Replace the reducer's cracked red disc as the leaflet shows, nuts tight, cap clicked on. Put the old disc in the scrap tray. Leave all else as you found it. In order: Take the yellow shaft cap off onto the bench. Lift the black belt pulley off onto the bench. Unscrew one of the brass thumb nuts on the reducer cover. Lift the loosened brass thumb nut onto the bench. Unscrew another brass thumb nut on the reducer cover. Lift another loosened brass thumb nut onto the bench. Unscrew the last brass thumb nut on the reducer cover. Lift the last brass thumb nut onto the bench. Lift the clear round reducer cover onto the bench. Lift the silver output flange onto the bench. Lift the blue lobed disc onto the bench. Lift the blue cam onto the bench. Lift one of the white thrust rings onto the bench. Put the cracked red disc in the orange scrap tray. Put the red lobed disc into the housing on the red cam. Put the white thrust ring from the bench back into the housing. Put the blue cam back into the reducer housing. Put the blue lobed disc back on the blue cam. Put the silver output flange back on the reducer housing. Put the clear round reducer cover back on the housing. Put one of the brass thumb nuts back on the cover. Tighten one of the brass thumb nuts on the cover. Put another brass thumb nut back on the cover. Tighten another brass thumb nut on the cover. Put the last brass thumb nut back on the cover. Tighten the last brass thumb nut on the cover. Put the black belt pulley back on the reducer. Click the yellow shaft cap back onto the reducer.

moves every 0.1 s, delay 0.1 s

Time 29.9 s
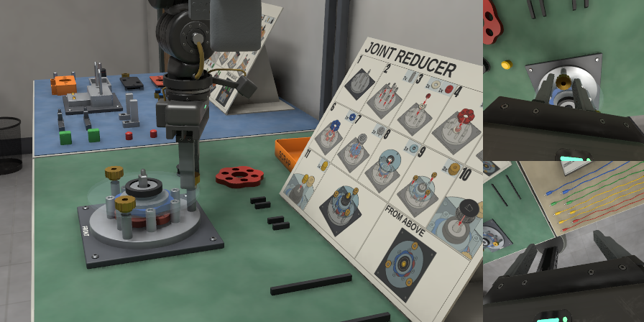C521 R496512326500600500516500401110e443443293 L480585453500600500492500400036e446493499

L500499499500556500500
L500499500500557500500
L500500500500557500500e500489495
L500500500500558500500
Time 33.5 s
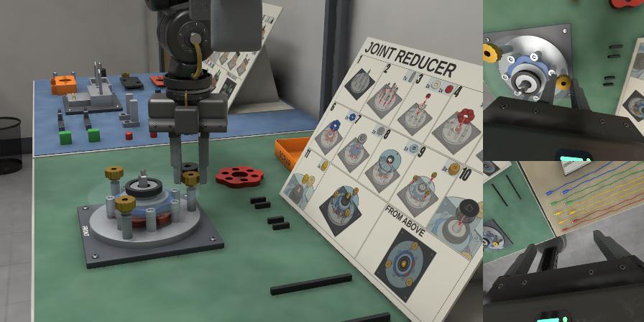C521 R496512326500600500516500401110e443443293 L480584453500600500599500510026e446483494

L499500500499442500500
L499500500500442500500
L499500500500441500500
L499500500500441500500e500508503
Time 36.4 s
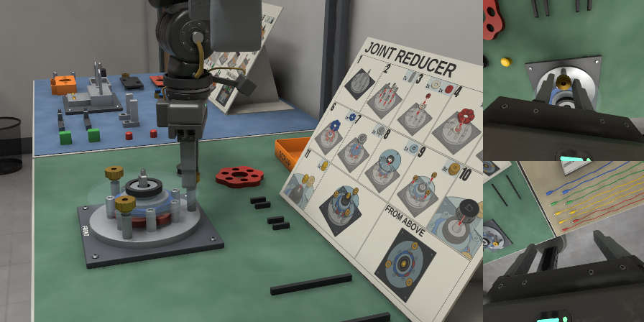C521 R496512326500600500516500401110e443443293 L480584453500600500499500400035e446493499

L500500500500522500500
L500500500500541500500e500490496
L500499500500551500500
L500499500500554500500
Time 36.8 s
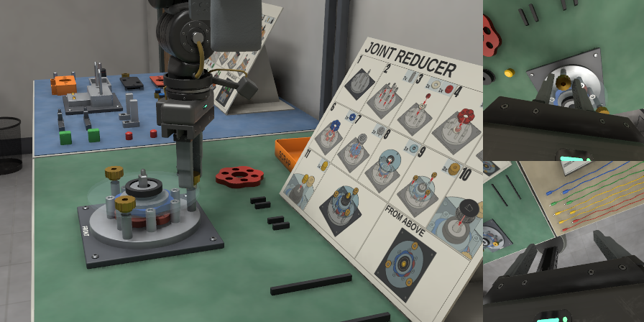C521 R496512326500600500516500401110e443443293 L480584453500600500470500405035e446491498

L500499500500554500500
L499500500500554500500e500489495
L500500500500554500500
L500500500500554500500
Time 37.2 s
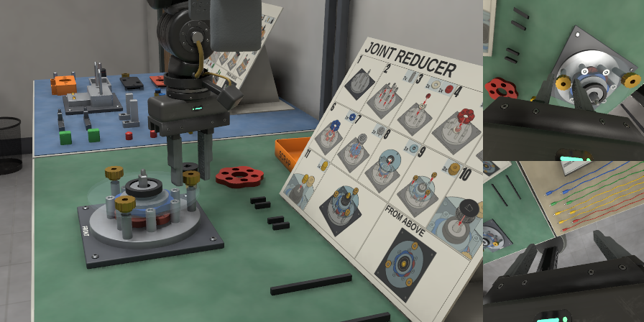C521 R496512326500600500516500401110e443443294 L480584453500600500412500453035e446487496

L499500500500554500500e500489493
L500500500500554500500
L500499500500554500500
L500500500500554499500e499497500
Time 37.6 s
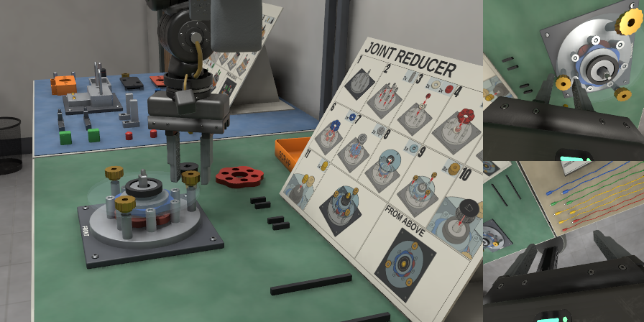C521 R496512326500600500516500401110e443443293 L480584453500600500404500528035e446483493

L500500500500554499500
L499500500500554500500e500501501
L500499500500554500500
L500500500500554500500e500500500
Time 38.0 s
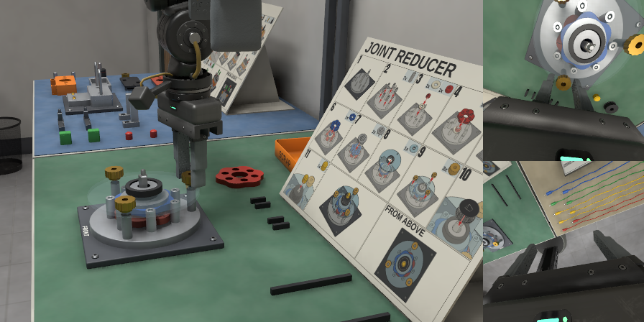C521 R496512326500600500516500401110e443443294 L480584453500600500451500587035e446481493

L500500500500554500500e500503502
L500500500500554500500
L500500501500553500500e500500500
L500500500500554500500
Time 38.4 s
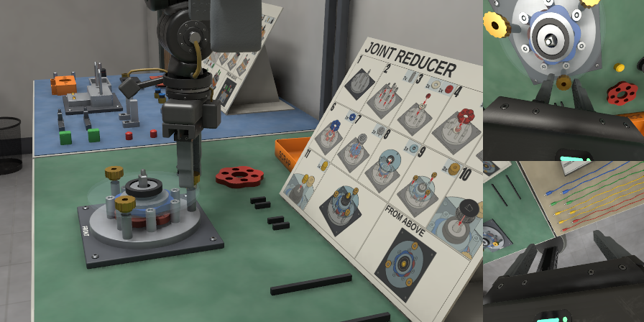C521 R496512326500600500516500401110e443443294 L480584453500600500526500596035e446482493

L500500500500554500500e500499500
L500500500500554500500e500502502
L500500500500554500500
L500500500500554500500e500502501
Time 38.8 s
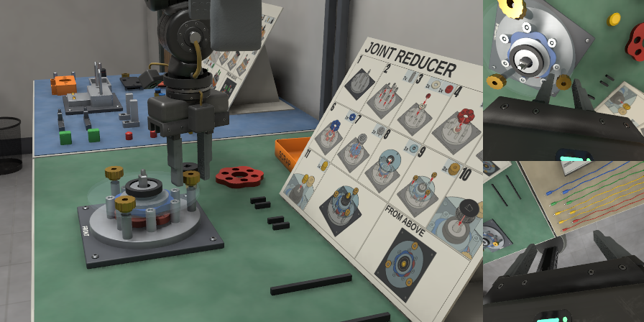C521 R496512326500600500516500401110e443443293 L480584453500600500586500550035e446481493

L500499500500554500500
L499500500500554500500e500499499
L499500500500553500500e500501500
L500500500500550500464
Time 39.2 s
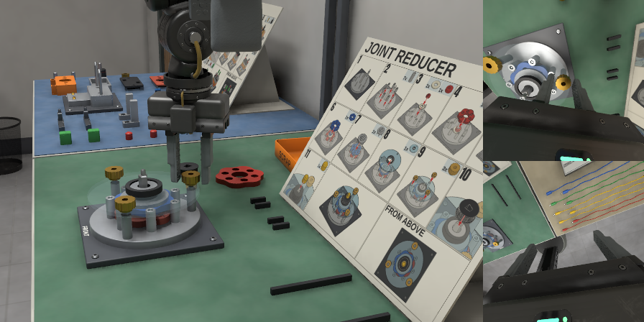C521 R496512326500600500516500401110e443443294 L480584453500600500599500484035e446481493

L500500500500533500500
hold
L500500500500502500500
hold
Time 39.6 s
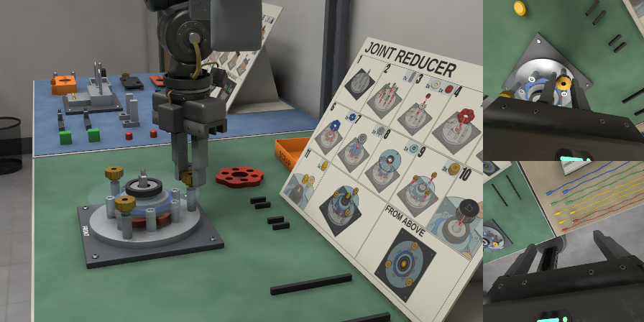C521 R496512326500600500516500401110e443443294 L480584453500600500574500433027e446481492

hold
L500499500500496500500
L500499500500477500500
L500499500500455500500
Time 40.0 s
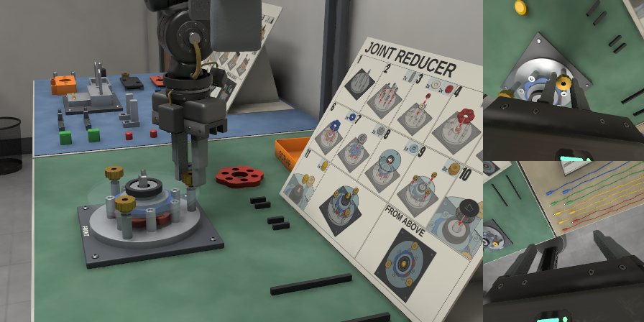C521 R496512326500600500516500401110e443443294 L480584453500600500577500437026e446481492

L500499500500444500500
L500499500500442500500
L500499501500442500500
L499499501500441500500
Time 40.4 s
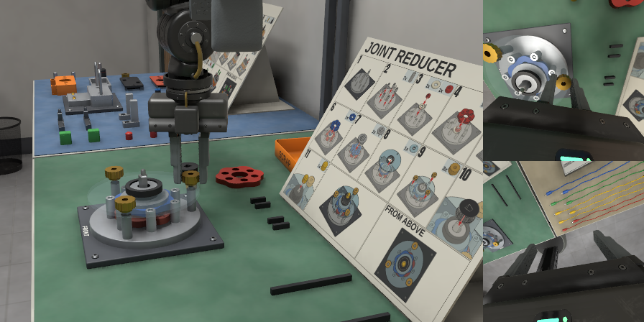C521 R496512326500600500516500401110e443443294 L480584453500600500599500510026e446485495

L499499500500442500500
L499499500500442500500e500508504
L499499500500442500500
L499499500500441500500
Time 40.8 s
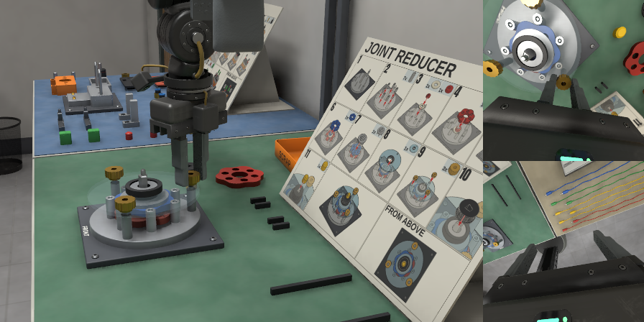C521 R497512326500600500516500401110e443443294 L480584453500600500559500580026e446490497

L499499500500441500500e500502501
L499499500500442500500e500497499
L499499500500443500500
L499499500500442500500e500498499
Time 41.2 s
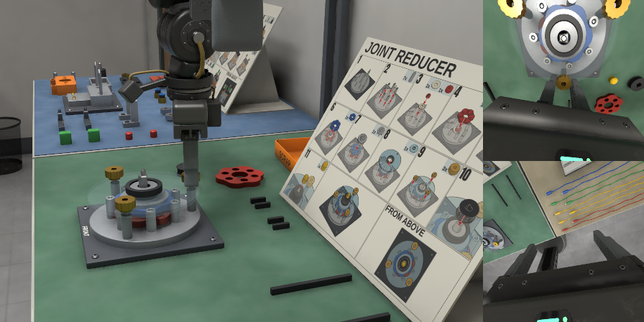C521 R496512326500600500516500401110e443443294 L480584453500600500480500598026e446491498

L499499500500441500500
L499499499500442500500e500497499
L499499499500442500500e500498499
L499499499500442500500e500500500
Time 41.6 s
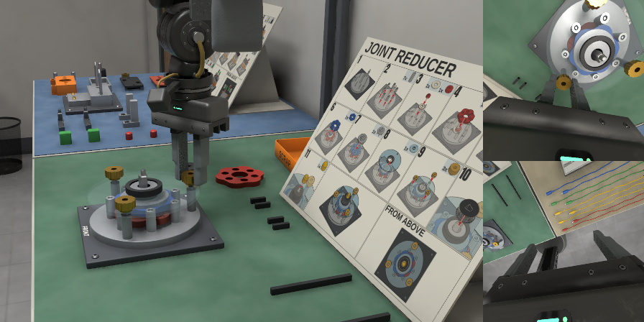C521 R496512326500600500516500401110e443443294 L480584453500600500414500550026e446491498

L499499499500442500500e500498499
L499499499500442500500
L499499499500441500500e500500500
L500499499500441500500e500499500
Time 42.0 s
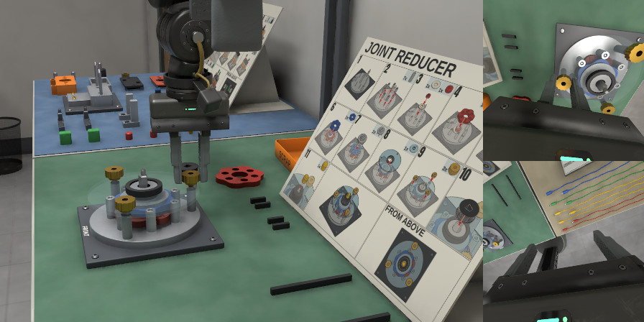C521 R496512326500600500516500401110e443443294 L480584453500600500405500470026e446491498

L500499499500442500500
L500499499500442500500e500498499
L500499499500442500500
L500499499500446500500e500501500
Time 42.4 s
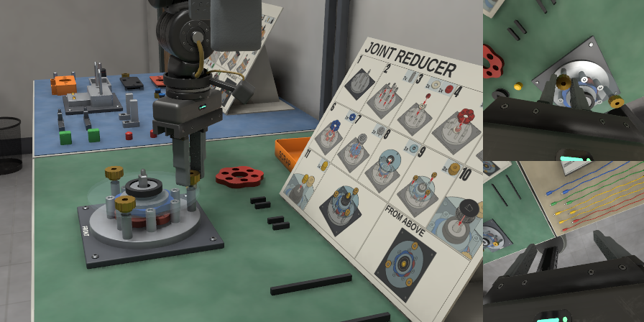C521 R496512326500600500516500401110e443443293 L480584453500600500458500409026e446491498

L500499500500464500500
L500499500500486500500
hold
hold
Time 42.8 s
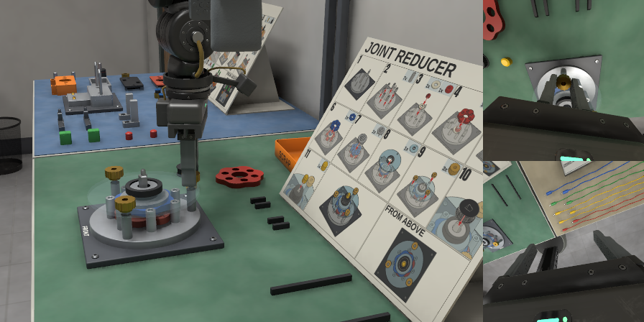C521 R496512326500600500516500401110e443443294 L480584453500600500499500400026e446492498

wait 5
L500498499500500500514
L500498499500500500509
hold
L500500500
L500501501500512500500
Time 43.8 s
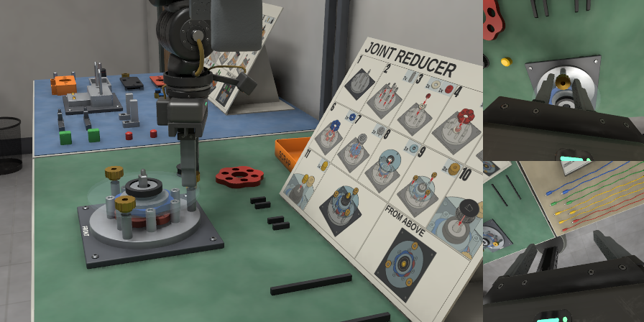C521 R496512326500600500516500401110e443443294 L480584453500600500499500400035e446492498

L500501501500532500500
L499500500500548500500
L499499499500553500500e500490496
L500499500500554500500
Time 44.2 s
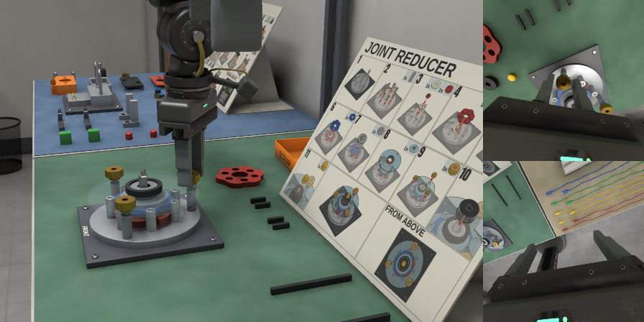C521 R496512326500600500516500401110e443443294 L480584453500600500461500408035e446491498

L500499500500554500500
L500500500500554500500e500489494
L500500500500554500500
L500500500500554500500
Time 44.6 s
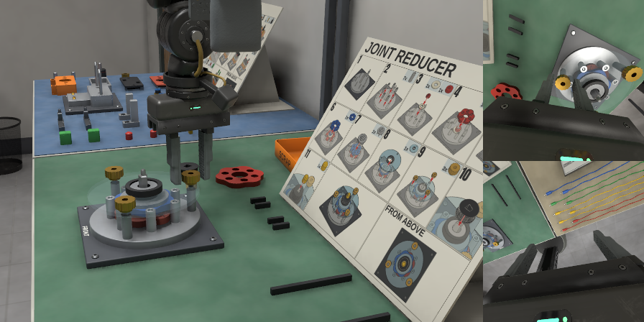C521 R496512326500600500516500401110e443443294 L480584453500600500408500462035e446486496

L500500500500554500500e499489496
L500499500500554500500
L499499500500553500500
L500500500500554500500e499498501
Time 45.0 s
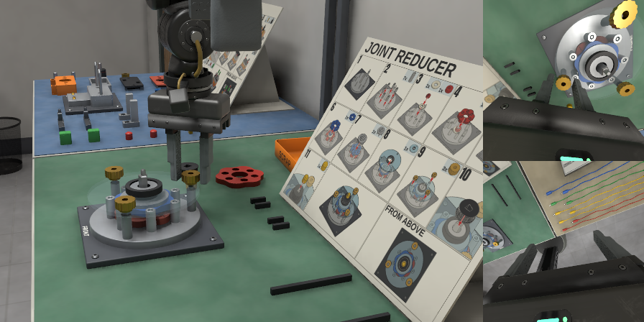C521 R496512326500600500516500401110e443443294 L480584453500600500407500538035e446482493

L500500500500554500500
L500500501500554500500e500502502
L500500500500554500500
L500500500499555500500e499499501
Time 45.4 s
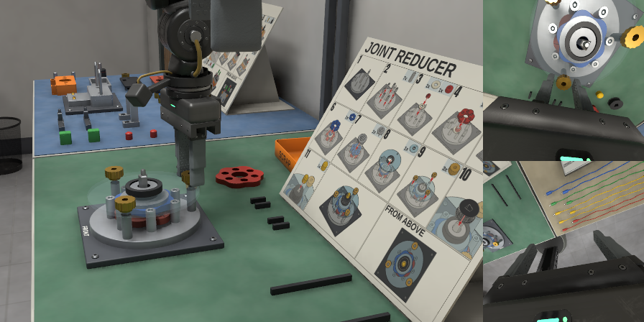C521 R496512326500600500516500401110e443443294 L480584453500600500460500592035e446481493

L500500500500555500500e499500502
L500500500500554500500
L500500500500553500500e500501501
L500500500500554500500
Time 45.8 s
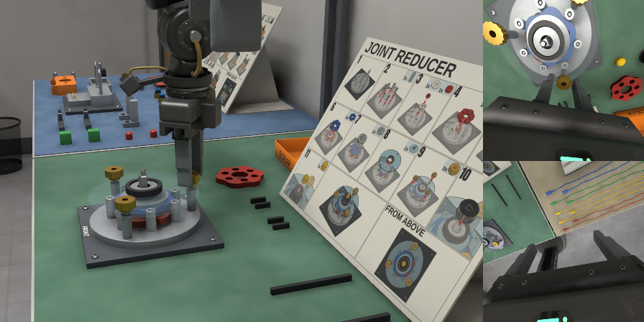C521 R496512326500600500516500401110e443443294 L480584453500600500536500593035e446481493

L500500500500554500500e500502502
L500499500500554500500
L500500500500554500500
L500500500500554500500e500501501
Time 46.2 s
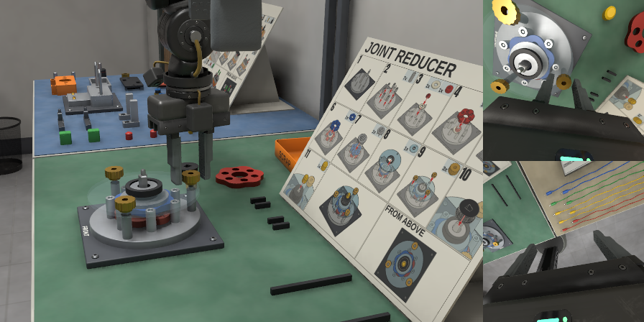C521 R496512326500600500516500401110e443443293 L480584453500600500587500550035e446481493

L500499500500554500500
L500500501500554500500e499503504
L499500500500554500500
L499500500500542500464
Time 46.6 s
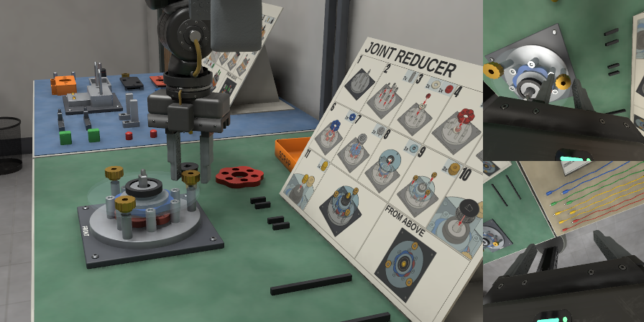C521 R496512326500600500516500401110e443443293 L480584453500600500594500466035e446481493

L500499500500522500500
hold
hold
L500500500
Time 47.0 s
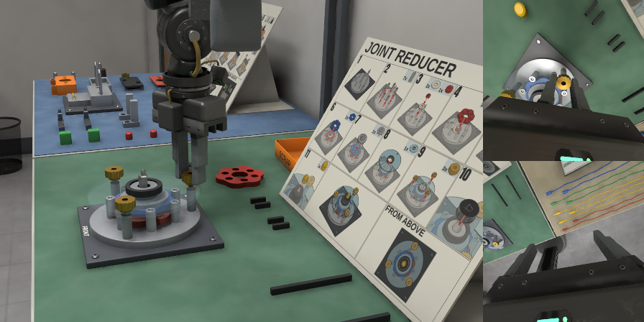C521 R496512326500600500516500401110e443443294 L480584453500600500574500432026e445480492

hold
L500500500500487500500
L500500500500465500500
L500500500500448500500
L500500500500442500500
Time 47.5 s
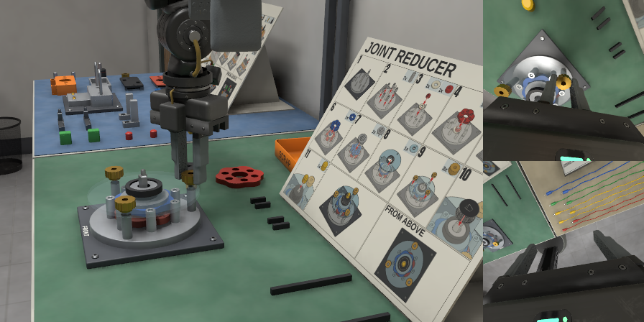C521 R496512326500600500516500401110e443443294 L480584453500600500587500450026e446481493

L500500500499443500500
L500500500499442500500
L500500500500442500500
L499500500500442500500
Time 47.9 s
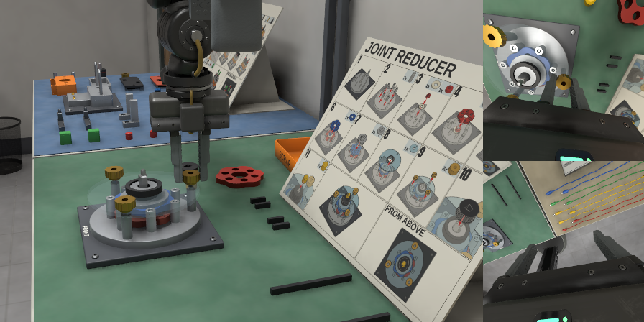C521 R496512326500600500516500401110e443443294 L480584453500600500595500531026e446486496

L499500500500442500500
L499500500500442500500e500509504
L499500500500442500500e500500500
L499500500500442500500e500498499
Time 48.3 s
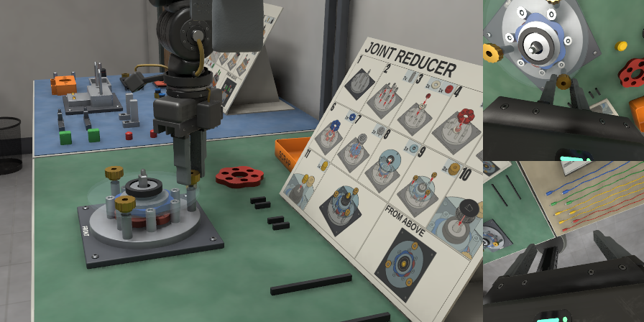C521 R496512326500600500516500401110e443443294 L480584453500600500541500591026e446491498

L499500500500442500500
L499500500500442500500e500499500
L499500499500441500500
L499500499500441500500e500499500
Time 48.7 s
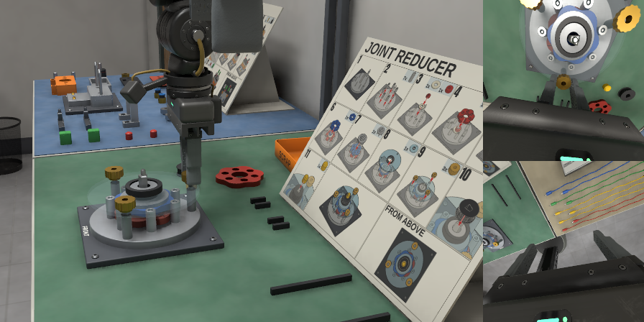C521 R496512326500600500516500401110e443443294 L480584453500600500461500592026e446491498

L499500499500442500500e500498499
L499500499500443500500
L499500499500442500500e500500500
L499500499499442500500e500498499
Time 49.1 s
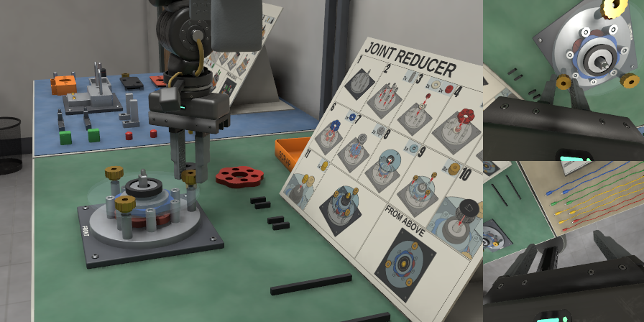C521 R496512326500600500516500401110e443443294 L480583453500600500405500532026e446491498

L500500499500441500500
L500500499500441500500e500500500
L500500499499442500500
L500500499500442500500e500500500
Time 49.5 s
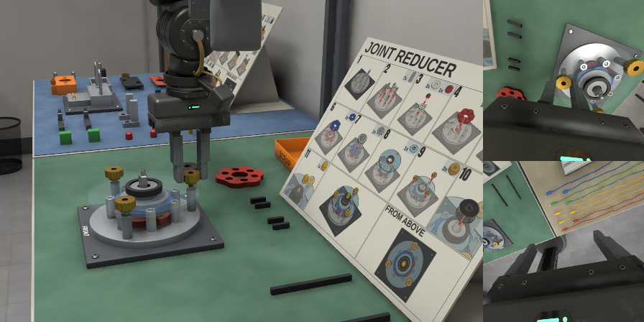C521 R496512326500600500516500401110e443443294 L480583453500600500413500451026e446491498

L500500499500441500500e500497499
L500500499500441499500
L500500499500455499500
L500500499499477500500
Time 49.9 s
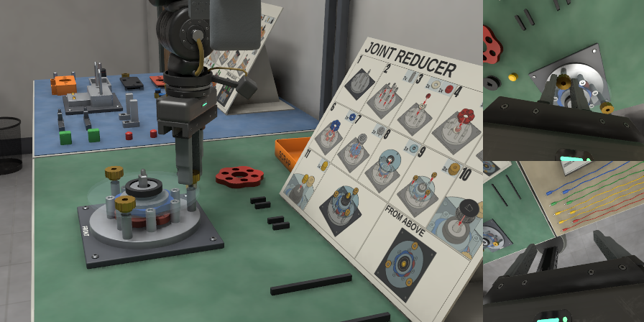C521 R496512326500600500516500401110e443443294 L480583453500600500478500402026e446491498

hold
hold
hold
L500500500500500500515
L500500500500500500510
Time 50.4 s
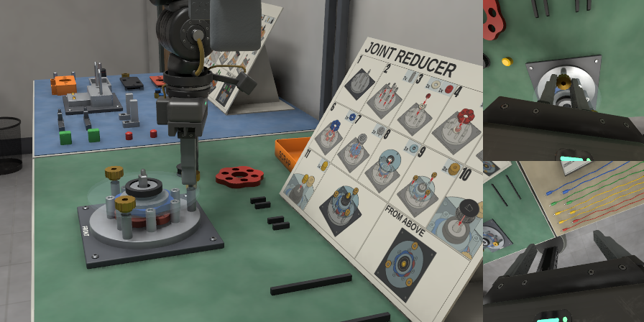C521 R496512326500600500516500401110e443443294 L480583453500600500499500400026e446492498

hold
hold
hold
L500500500
L500500500500513500500
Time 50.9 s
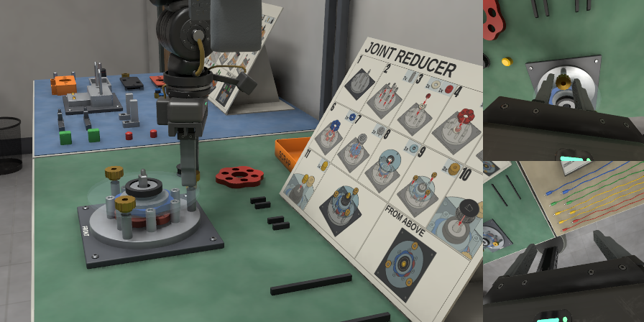C521 R496512326500600500516500401110e443443293 L480583453500600500499500400036e446492498

L500500500500535500500e500491497
L500499500500552500500
L500499500500557500500
L500500500500558500500e499489497
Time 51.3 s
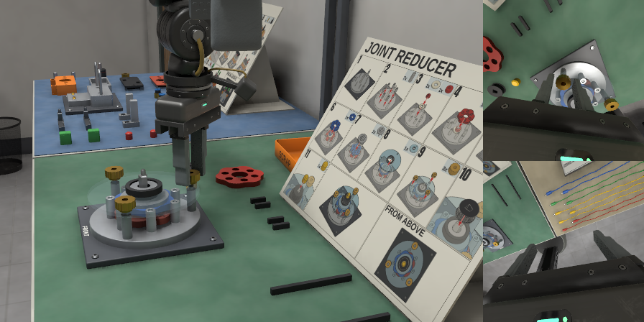C521 R496512326500600500516500401110e443443293 L480583453500600500448500414036e446490497

L500500500500558500500
L499500500500558500500
L499500500500558500500e499488495
L500500500500558500500
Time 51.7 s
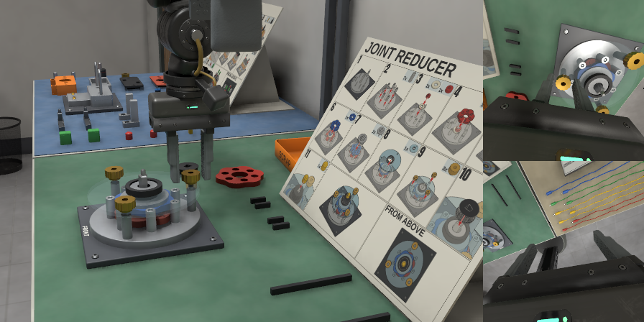C521 R496512326500600500516500401110e443443293 L480584453500600500402500481036e446486496

L500499500500557500500
L500499500500558500500
L500500500500558500500e500495497
L500500500500558500500
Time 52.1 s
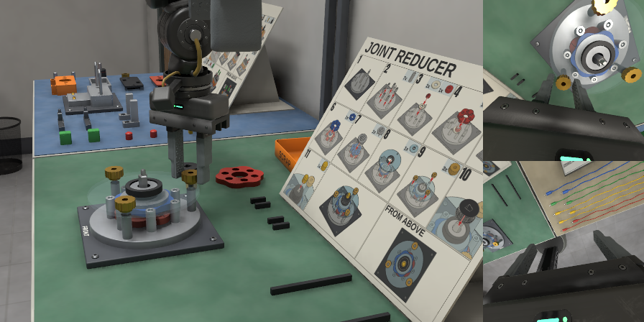C521 R496512326500600500516500401110e443443294 L480583453500600500414500551036e446481493

L500500500500559500500e500500501
L500500500500558500500
L500500501500559500500e499502504
L500500500500559500500
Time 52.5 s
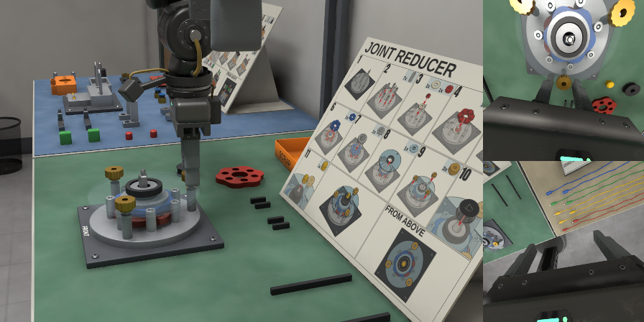C521 R496512326500600500516500401110e443443293 L480583453500600500491500600036e446481493

L500500500500558500500e500502501
L500500500500558500500
L500500500499557500500e499499501
L500499500500558500500e500501501
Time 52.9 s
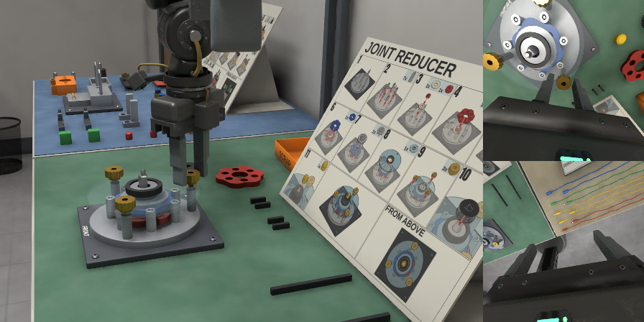C521 R496512326500600500516500401110e443443294 L480584453500600500568500574036e446481493

L500499500500558500500
L500500500500559500500e500501501
L499500500500558500500
L499500500500558500500
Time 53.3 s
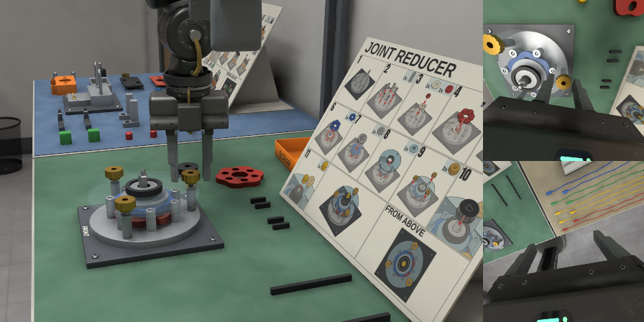C521 R496512326500600500516500401110e443443294 L480583453500600500600500499036e446481493

L500500500500558500500
L500500500500546500500
L500500500500524500500
hold
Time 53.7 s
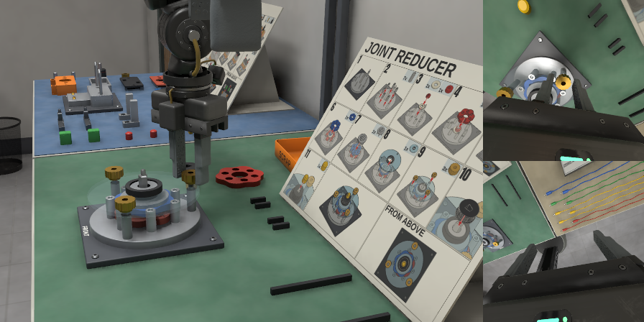C521 R496512326500600500516500401110e443443294 L480584453500600500575500434036e445478491

hold
L500499500500500500464
hold
hold
hold
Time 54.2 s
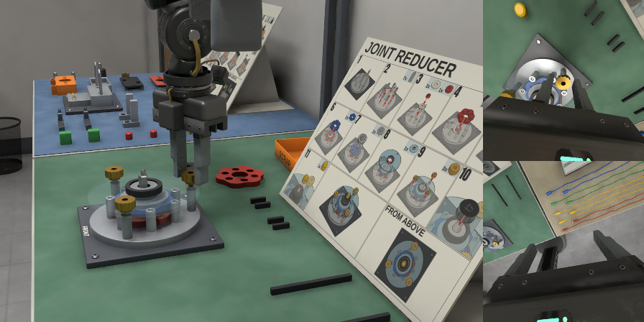C521 R496512326500600500516500401110e443443294 L480583453500600500574500433032e445477491

hold
hold
L500500500500488500500
L500500500500466500500
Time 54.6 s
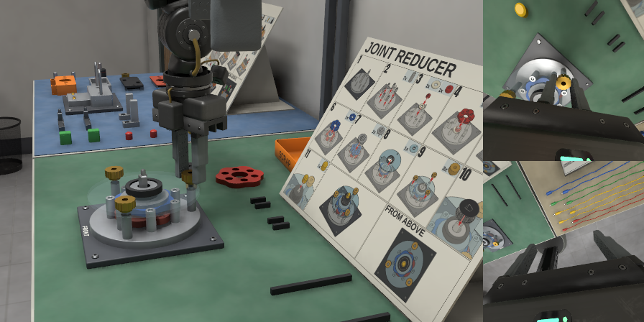C521 R496512326500600500516500401110e443443294 L480583453500600500575500434027e445477491

L500500500500451500500
L500500500500445500500
L500500500500444500500
L500499500500444500500
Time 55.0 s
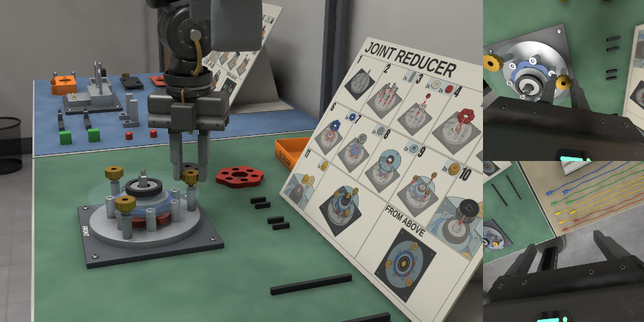C521 R496512326500600500516500401110e443443294 L480583453500600500599500486027e446481493

L500499500500445500500
L500499500500444500500e500508505
L499499500500444500500
L499499500500444500500
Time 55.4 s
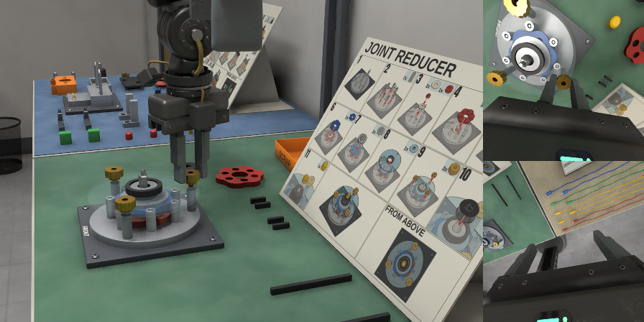C521 R496512326500600500516500401110e443443294 L480583453500600500572500570027e446486496

L499499500500445500500
L499499500500444500500
L499499500500444500500e500506503
L499499499500444500500e500497499
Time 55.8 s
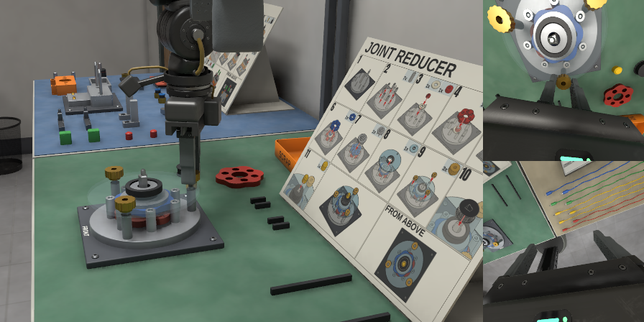C521 R496512326500600500516500401110e443443294 L480583453500600500501500600027e446490498

L499498499500444500500
L499498499500445500500e500499499
L499498499500444500500e500498499
L499498499500444500500
